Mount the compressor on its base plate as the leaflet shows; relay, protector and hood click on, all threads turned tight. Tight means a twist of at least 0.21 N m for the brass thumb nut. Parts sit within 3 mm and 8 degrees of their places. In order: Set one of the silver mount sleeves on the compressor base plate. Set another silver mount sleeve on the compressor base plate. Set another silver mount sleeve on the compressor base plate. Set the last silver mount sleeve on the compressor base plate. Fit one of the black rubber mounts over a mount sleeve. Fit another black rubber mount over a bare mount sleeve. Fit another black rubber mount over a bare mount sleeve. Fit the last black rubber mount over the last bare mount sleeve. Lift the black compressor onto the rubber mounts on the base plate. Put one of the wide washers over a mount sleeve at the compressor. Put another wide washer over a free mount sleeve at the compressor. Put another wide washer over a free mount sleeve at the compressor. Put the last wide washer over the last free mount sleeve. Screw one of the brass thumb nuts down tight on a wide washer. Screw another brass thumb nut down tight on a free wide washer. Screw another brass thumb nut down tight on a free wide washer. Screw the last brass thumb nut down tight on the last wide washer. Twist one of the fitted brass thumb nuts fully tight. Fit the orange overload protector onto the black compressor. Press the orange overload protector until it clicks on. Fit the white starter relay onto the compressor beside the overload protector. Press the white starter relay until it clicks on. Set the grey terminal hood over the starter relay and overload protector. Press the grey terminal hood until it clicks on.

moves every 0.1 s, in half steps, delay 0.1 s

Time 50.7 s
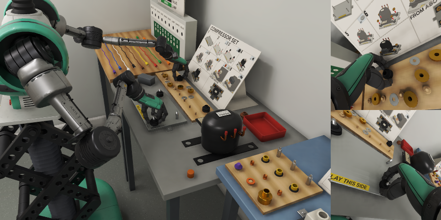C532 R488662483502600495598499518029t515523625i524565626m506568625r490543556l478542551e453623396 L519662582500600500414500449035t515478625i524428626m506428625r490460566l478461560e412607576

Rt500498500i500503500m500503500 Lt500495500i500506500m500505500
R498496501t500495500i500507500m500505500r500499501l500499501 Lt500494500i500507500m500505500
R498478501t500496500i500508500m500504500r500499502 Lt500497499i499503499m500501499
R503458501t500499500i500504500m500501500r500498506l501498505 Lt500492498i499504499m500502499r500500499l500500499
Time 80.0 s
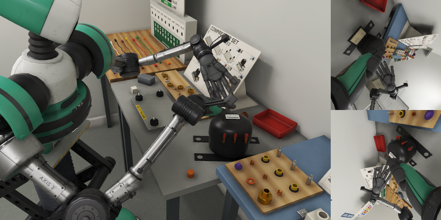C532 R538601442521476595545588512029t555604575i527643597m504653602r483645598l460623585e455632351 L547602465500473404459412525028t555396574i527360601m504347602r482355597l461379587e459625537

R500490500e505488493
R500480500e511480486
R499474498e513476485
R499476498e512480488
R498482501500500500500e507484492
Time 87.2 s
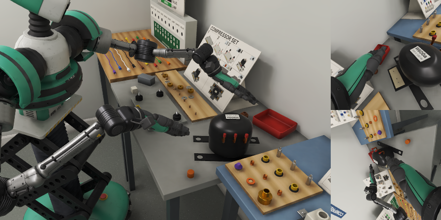C532 R507606424558475578541591499029t555604575i527643597m504653602r483645598l460623585e396628360 L559639475499598479400500505028t555396574i527360601m504347602r482355597l461379587e478613548

R501500497
hold
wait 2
Lt504502501i500499498l500499499
Lt519519511i499506506m501506506r500509508l499499499
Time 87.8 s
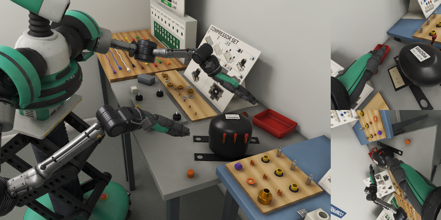C532 R508606424558475578541591499029t555604575i527643597m504653602r483645598l460623585e396628360 L559639475499598479400500505028t555396574i527360601m504347602r482355597l461379587e478613548

Lt521548530i498520516m502520516r502547523l502520513
Lt500575544i498527519m502537521r506590505l511561513
Lt457590539i498525514m501537516r507589465l517579484
Lt441572521m501526507r505554450l513557460
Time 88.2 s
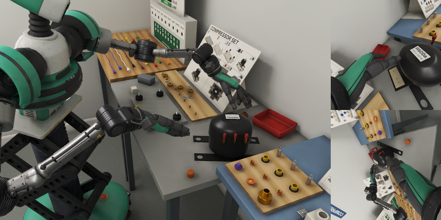C532 R508606424558475578541591499029t555604575i527643597m504653602r483645598l460623585e396628360 L559639475499598479400500505058t572453611i524385620m506375621r487428615l468422604e478613548

Lt458544504l510521461
Ll505502482
Lt492506498r500500494
L499508498r500500496l501500498
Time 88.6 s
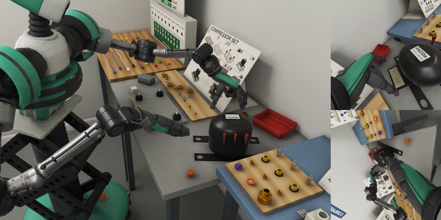C532 R508606424558475578541591499029t555604575i527643597m504653602r483645598l460623585e396628360 L559639475499598479400500505096t520512623i523398626m507393625r490460569l479461561e478613548

L497524493r500500498
L493540490r500500499e496508500
L493546490t499500500
L497540493
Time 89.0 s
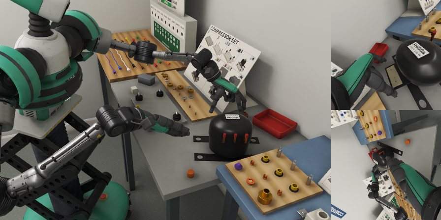C532 R508606424558475578541591499029t555604575i527643597m504653602r483645598l460623585e396628360 L558645474499598479400500505096t516512623i523398626m507393625r490460567l479461560e477615547

L497534493
L499528494
L497528495
L498520496
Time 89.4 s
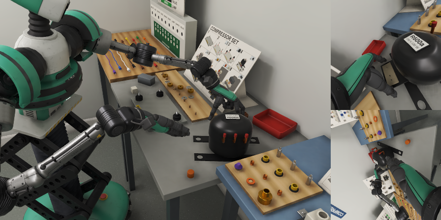C532 R508606424558475578541591499029t555604575i527643597m504653602r483645598l460623585e396628360 L558652473499598479400500505096t515512623i523398626m507393625r490460566l479461560e476617547

hold
hold
L499500498t500498500i501498499m500504500
Lt500492501m500509500
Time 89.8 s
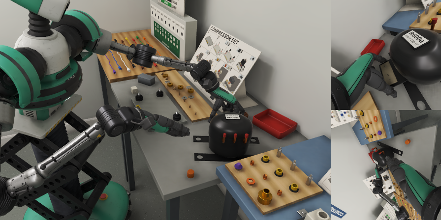C532 R508606424558475578541591499029t555604575i527643597m504653602r483645598l460623585e396628360 L558654472499598479400500505096t515512623i523398625m507393625r490460566l479461560e476618546

Lt500492501m500513500
Lt500492500m500506500
Lt500494500i500497499m500500501
Lt500483502i500505501m500508501r500500499l500500499
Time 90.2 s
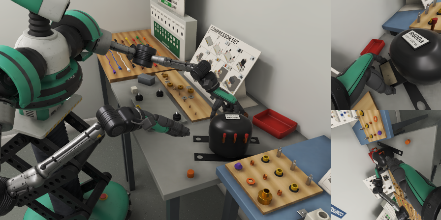C532 R508606424558475578541591499029t555604575i527643597m504653602r483645598l460623585e396628360 L558654472499598479400500505090t515504624i524399626m507400625r490460566l479461560e476618546

Lt501467501i499514503m499518500r500500497l500500497
Lt502454496i499522503m499526497l501500497
Lr500500497
Lt503454495m500525498r500500497l501499497
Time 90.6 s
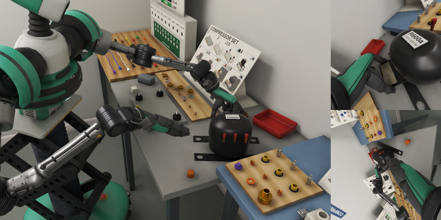C532 R508606424558475578541591499029t555604575i527643597m504653602r483645598l460623585e396628360 L558654472499598479400501505086t515502625i523401626m506402625r490460564l479461557e476618546

Li499519503m500524498
Lr500500497l500500498
Lr500500497l500500498
L496502502
L486500509501494502500r500499497l500499498
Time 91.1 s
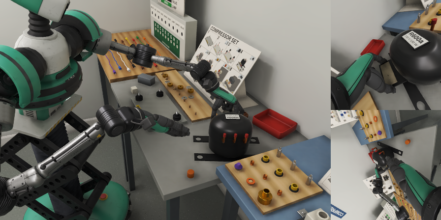C532 R508606424558475578541591499029t555604575i527643597m504653602r483645598l460623585e396628360 L558654472499598479400501505086t515502625i524401626m506402625r490460560l479460554e476618546

L474500515501490502500
L463502520501486502500
L458502524501484502500t502459495i497523503m498530497r499499499l500499499
L454502524502480504500t501458494i497522504m498528498
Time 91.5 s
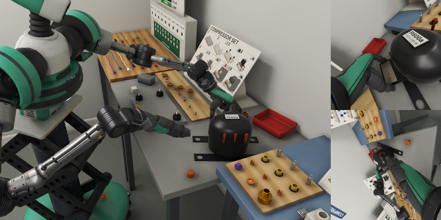C532 R508607423558475578541591499029t555604575i527643597m504653602r483645598l460623585e396628360 L555654473501598478400501500085t516497625i525397625m508397625r490459557l479460552e474619549

L451510523503476505500t501463495r500499499l500499499
L451518519503476507500t500474491i497521497m497538496r500499499
R501500502 L455520517503476507500t498490496i498513497m498521498
L459522511503478507500t497526503i498509496m500496502r500502509l501502508
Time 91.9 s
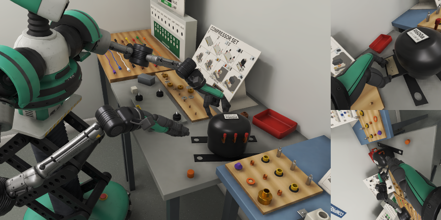C532 R507606424557475578541591499029t555604575i527643597m504653602r483645598l460623585e396628360 L547651477506597478401503486030t518461621i526410628m506423623r490458556l478458551e471620554

L457520503502480508500t497535505i499500497m500485503e496508502
R502500499 L504500498500500500500t498533503i499491499m500482502
Li498493500l500501502
Li499493501r500500501l500500501
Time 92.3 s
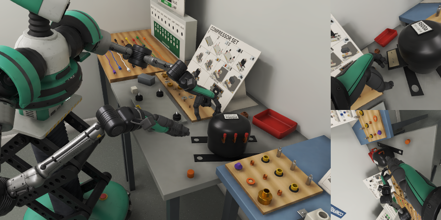C532 R507606424558475578541591499029t555604575i527643597m504653602r483645598l460623585e396629360 L541653478508597479403503475062t515490624i524412624m506414625r490460565l479460558e470622555

L500498500i500499501r500500501l500500501
Ll500500501
Lt501501500m500499500
L503490505t501506500i500495500m500493500
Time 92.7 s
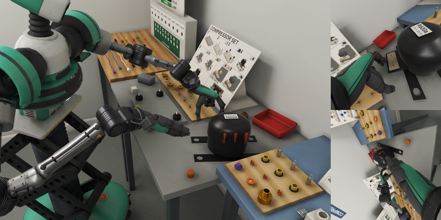C532 R508606424558475578541591499029t555604575i527643597m504653602r483645598l460623585e396628360 L543653478508598479403503478076t514499624i523407625m506408625r490460566l479461559e471621555

L505476511t500511500i500489500m500488500
L511466508500504500500t500512499i500488499m500487500
L519464498501506502500
L532474484501514502500
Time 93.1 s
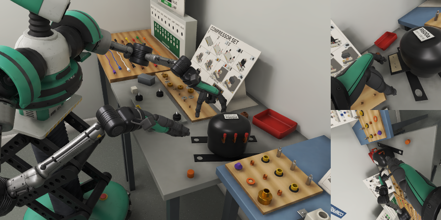C532 R508606424558475578541591499029t555604575i527643597m504653602r483645598l460623585e396628360 L544649480507598479402503479096t515509624i523396625m506397626r490460566l479461560e471620556

L543486473502522504500
L543498469502524504500
L537506471501522502500
L524518480501514502500
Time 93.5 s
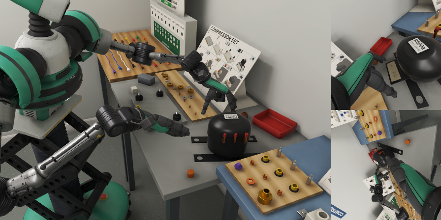C532 R508606424558475578541591499029t555604575i527643597m504653602r483645598l460623585e396628360 L552645475502598480400500492096t515512623i523396625m506393626r490460566l479461560e475617550

L509528487
L503532492
L500530496499500498500
R500500500 L500526496
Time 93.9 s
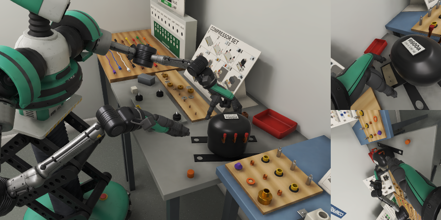C532 R508606424558475578541591499029t555604575i527643597m504653602r483645598l460623585e396629360 L555650472500598480400499498096t515512623i523396625m506393626r490460566l479461560e476618546

L497526495
L500518496
L499508498
hold
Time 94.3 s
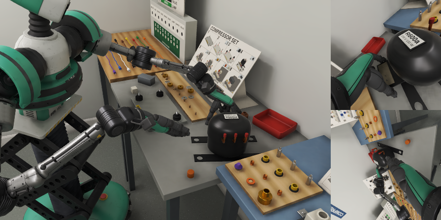C532 R508606424558475578541591499029t555604575i527643597m504653602r483645598l460623585e396629360 L555655471500598480400500498096t515512623i523396625m506393626r490460566l479461560e475620545

Lt500495502i500501501m500501500
Lt500490502i500507501m500507500
Lt500489502i500512501m500512500
Lt500489501i500505501m500511500
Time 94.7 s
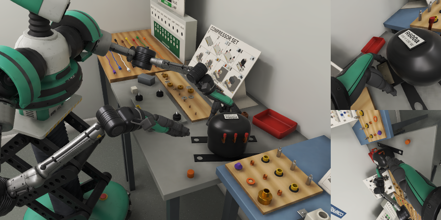C532 R508606424558475578541591499029t555604575i527643597m504653602r483645598l460623585e396629360 L555656471500598480400500498094t515508624i523399625m506398626r490460566l479461560e475620545

Lt500496502i500501501m500499500
Lt501472505i499513503m500508501r500499498l500500498
Lt502449500i499527502m500521499r500500497l501500497
Lt503437492i498535500m500529496r500500497
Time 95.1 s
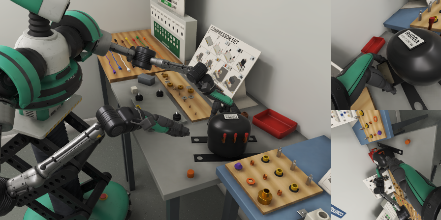C532 R508606424558475578541591499029t555604575i527643597m504653602r483645598l460623585e396629360 L555655471500598480400500498088t515504625i523399626m506403626r490460565l478461559e475620545

Lm500527496r500500497l501499497
Lt503439490i498535500m500527496r500500497
Lr500500497l500500498
Li498535500r500500497l500500498
hold
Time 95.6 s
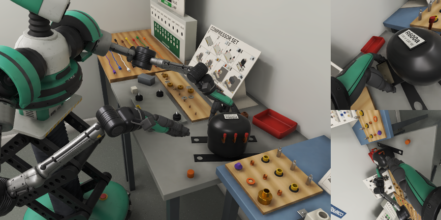C532 R508606424558475578541591499029t555604575i527643597m504653602r483645598l460623585e396629360 L555656471499598479400499498083t516502626i523401625m506406626r490460560l479460555e475620545

Lt502440490m500525496r500499497l500499498
L494498501499496498500
L484498503499492498500
L473498504501488497500i498536500m500526496r499499499l500499499
L464496504501484497500
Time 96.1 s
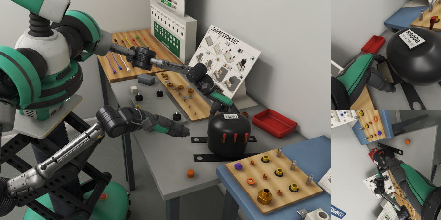C532 R508607424558475578541591499029t555604575i527643597m504653602r483645598l460623585e396629360 L554656471500598479400499495083t514499626i524399625m506404626r490459557l479459552e475621546

L460496504501480497500t504445490i497540500m499530496r500499499l500499499
L459496502501480497500
L458496500503480496500
L459494498503480496500
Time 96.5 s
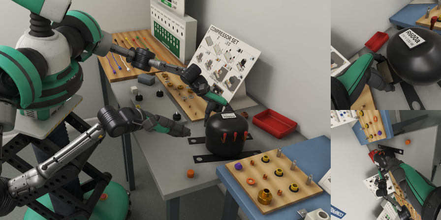C532 R508607424558475578541591499029t555604575i527643597m504653602r483645598l460623585e396629360 L549656471502598479401498483082t514498626i525398624m506403625r490458556l478458551e474622547

L458494496503482496500e496504500
L457494494501482497500t506446491i496541500r499499499e496504497
L457494494501480497500e497506495
L458494491503482496500
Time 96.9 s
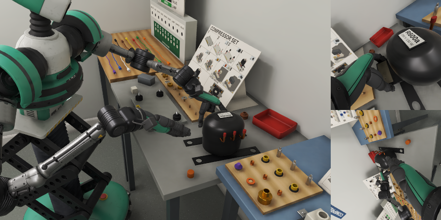C532 R508607424558475578541591499029t555604575i527643597m504653602r483645598l460623585e396628360 L543656472504598479405498470082t513497626i525398624m506403625r490458556l478458551e473624547

L459494489503484496500
L459494489503486496500
L466494490503490496500
hold
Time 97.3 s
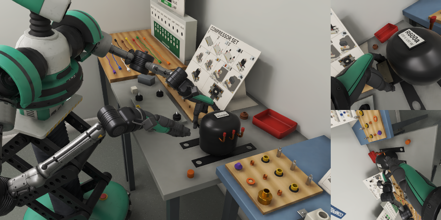C532 R508607424558475578541591499029t555604575i527643597m504653602r483645598l460623585e396628360 L538656471507598480409498459082t515498626i524398624m506403626r490457556l478458551e472625545

hold
hold
hold
hold
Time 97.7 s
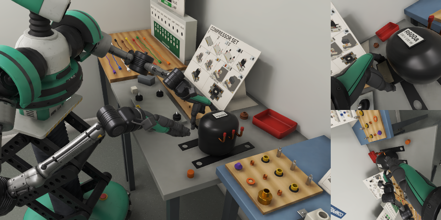C532 R508606424558475578541591499029t555604575i527643597m504653602r483645598l460623585e396628360 L536656471507598481410498457082t516498626i524398624m505404626r490457556l478458551e472626545

L485494492501496497500
L477494489501490497500
L470494483501484497500
L463494482503480496500t502445491i497542500m501528496
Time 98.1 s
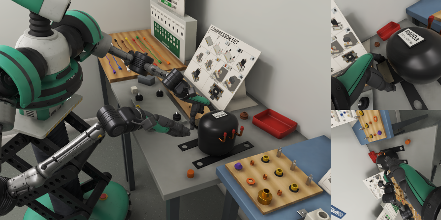C532 R508607424558475578541591499029t555604575i527643597m504653602r483645598l460623585e396628360 L535656470508598481411498454082t517498626i524398624m505404626r490457556l478458551e472626544

L460494481504478498500
L460494481504478498500
L462494481503478496500
L463492478503476496500
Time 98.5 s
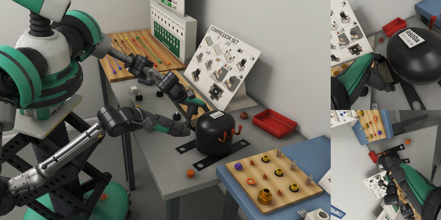C532 R508607424558475578541591499029t555604575i527643597m504653602r483645598l460623585e396628360 L530656468511598482419498441082t514498626i524398624m506403626r490457556l478458551e472629539

L463492478504476498500e504500463
L464492475504478498500e523472474
L463492473503476496500t507446491i496542500m500530496e549424486
L466494476503474496500e555406485
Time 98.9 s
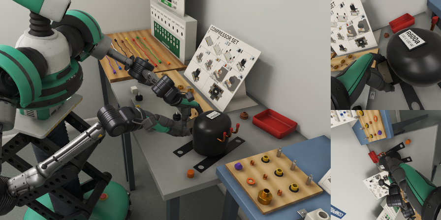C532 R508606424558475578541591499029t555604575i527643597m504653602r483645598l460623585e396628360 L524656466513598484430498429082t512498626i524398624m506403626r490457556l478458551e473628534

L471494481504478498500e542418477
L473494484504482498500t506459497i496532502m500523498e527440474
L479492488505488497500t503486501i498511502m499508500e516464477
Lt501501500i499500500m499500500
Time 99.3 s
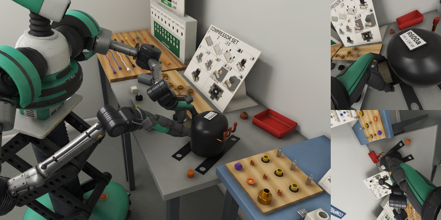C532 R508607424558475578541591499029t555604575i527643597m504653602r483645598l460623585e396628360 L520656463516598486441498419083t512498626i525399625m508403626r490457556l478458551e481612532

Lt500501500i499499500m499500500
L491494495t500501500i499499500m499500500
Lt500502500i499499500m500501500
Lt501505499i500497500m500498500r500501501l500501501
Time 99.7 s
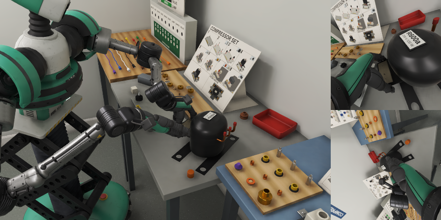C532 R508606424558475578541591499029t555604575i527643597m504653602r483645598l460623585e396628360 L519656462517598487443499418090t512500626i525394624m507397626r490457556l478458551e482610530

Lt502508498i499499500m499497500r500501502l500500503
Lt502508498r500500505l500501504
Lt502506499i499503501r500501504l501503504
Lt501504499r500501507l501502505
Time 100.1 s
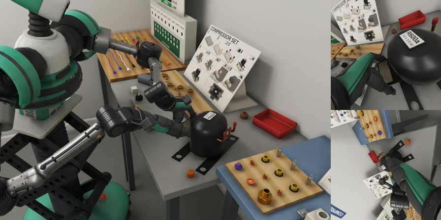C532 R508606424558475578541591499029t555604575i527643597m504653602r483645598l460623585e396628360 L518656462517598488443500418096t513508624i524391623m506392625r490458558l478459554e482610530

Li499504501
Li499504501r500501504
Lt501501500i499505501r500500502l501500501
Li499506502
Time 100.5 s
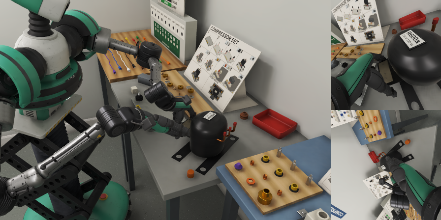C532 R508606424558475578541591499029t555604575i527643597m504653602r483645598l460623585e396628360 L518656462517598488443500418096t514511623i524393623m506392625r490460565l478461559e482610530

Li499508503m500502500
Li499509503l500500501
Li499511503
L496498497i498512503
L495486498i498512503e505484502
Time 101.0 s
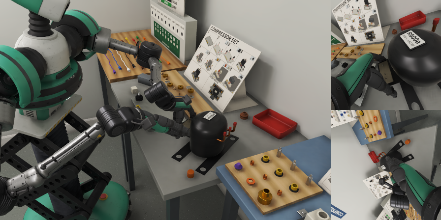C532 R508606424558475578541591499029t555604575i527643597m504653602r483645598l460623585e396628360 L519655462517598489443501418096t515512623i524395624m506394625r490459566l479461560e482610530

L491470500i498512503e511466504
L487460504i499513503e512454507
L484458508e511450510
L482458513i501495499m500499500e511446513
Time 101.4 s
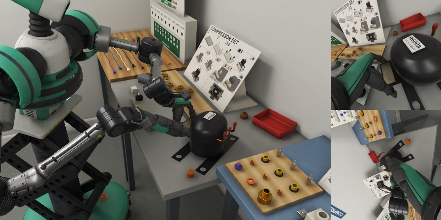C532 R508606424558475578541591499029t555604575i527643597m504653602r483645598l460623585e396628360 L517651462517598488443500418096t515512623i522406627m506394625r490459566l479461560e484604531

L481462516i501488498m500499500e507450514
L487476511i501488497e504468509
Li501493498
hold
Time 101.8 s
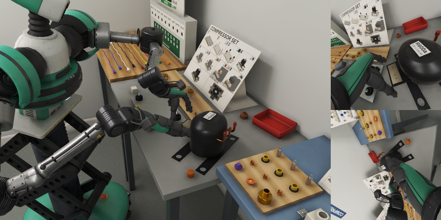C532 R508606424558475578541591499029t555604575i527643597m504653602r483645598l460623585e396628360 L514643465518598488443500418096t515512623i523397625m506393625r490459566l479461560e485595533

L500498500
hold
hold
R512518501500498500500 L506496504493500503500t500498501i500506501m500503500
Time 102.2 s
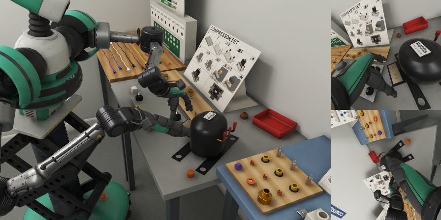C532 R508606424558475578541591499029t555604575i527643597m504653602r483645598l460623585e396628360 L514643465517598488443500418096t515512623i524395624m506393625r490459566l479461560e485595533

R527540500500494500500 L514494507484502508500t500492501i500512501m500509500e497486530
R543564502500492500500 L520490510476504509500t500489501i500514501m500512500e495478549
R550574503500490500500 L524488513470504512500t500487501i500512500m500512500e490484558
R546570503500492500500 L525488515467504514500i500509500m500512500
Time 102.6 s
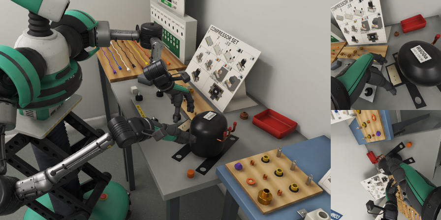C532 R514616424554475580541591501029t555604575i527643597m504653602r483645598l460623585e399631363 L516642466512596476442487420083t515504624i524408626m506404625r490459566l479461560e485593539

R535550503500494500500 L527486514465504515500i500504500m500510500
R519528502 L527486514464504513500t499497498i500503500m500505500
L527488514464504513500t499503500i500501500m500501500
R499500498 L527488514464504513500t500487500i499509500m500508499r500500499l500500499
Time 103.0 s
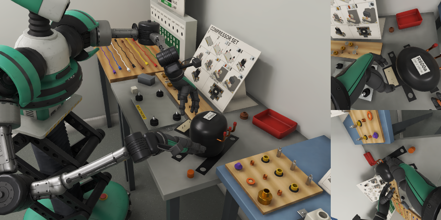C532 R520625425551475582541591503029t555604575i527643597m504653602r483645598l460623585e404635368 L522639468502588452442462428066t515495625i524415626m506414625r490459566l479461560e481593551

L527488514464504513500t500498500i500501500m500501500r500501500l501500500
L528488513466504512500t500499499i500499500
L528490513467504514500t500500499i500498500m500499500
L527490514465504515500t500499500i500498500m500499500
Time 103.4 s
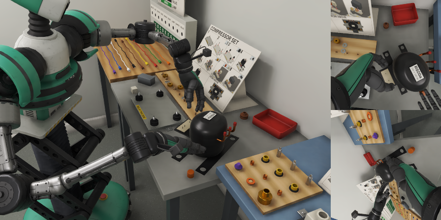C532 R520625425551475582541591503029t555604575i527643597m504653602r483645598l460623585e404635368 L527636470493573432445440442061t515493625i523417626m506416625r490460566l479461560e477596561

L527490514464504513500
L526490512464504513500
L525490510466504512500
L527490509466504512500
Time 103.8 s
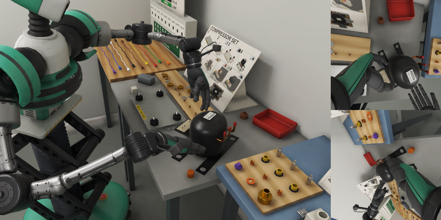C532 R520625425551475582541591503029t555604575i527643597m504653602r483645598l460623585e404635368 L532633471484552416450422461060t515491625i523416626m506416625r490460566l479461560e473599566

L528492511464504513500
L528492511465504515500
L525492510465504515500
L524490508464504513500
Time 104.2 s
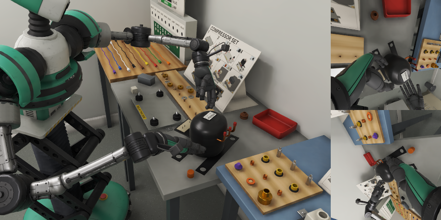C532 R520625425551475582541591503029t555604575i527643597m504653602r483645598l460623585e404635368 L538630473477528407457411484060t515491625i523416626m506416625r490460566l479461560e471603568

L524492508466504512500
L527492509466504512500
L526492508464504513500
L526490508464504513500
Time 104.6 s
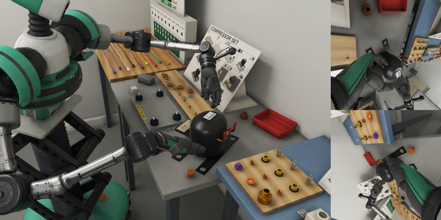C532 R520625425551475582541591503029t555604575i527643597m504653602r483645598l460623585e404635368 L543628475473502404465407508060t515491625i523416626m506416625r490460566l479461560e471608565

L523492507467504514500
L518492505472502511500
L512496503479502508500
L508496503
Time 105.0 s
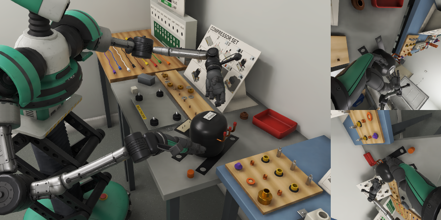C532 R520625425551475582541591503029t555604575i527643597m504653602r483645598l460623585e404635368 L548625477472478407474408530060t515491625i523416626m506416625r490460566l479461560e473613558

hold
L500498500
L497500499500500500500
hold
